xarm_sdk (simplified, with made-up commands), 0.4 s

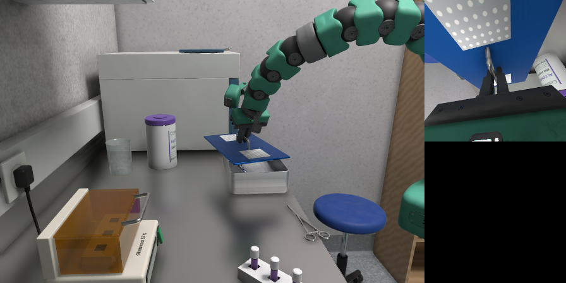R 542 380 142, 52 -11 -85, 21 98 0, 8. Camera -286 979 438, 83 -48 -29, -50 -86 -1
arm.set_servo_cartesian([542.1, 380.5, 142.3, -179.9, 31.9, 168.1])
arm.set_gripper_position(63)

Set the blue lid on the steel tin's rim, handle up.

arm.set_servo_cartesian([540.8, 342.2, 131.6, -179.7, 32.0, 155.6])
arm.set_gripper_position(0)
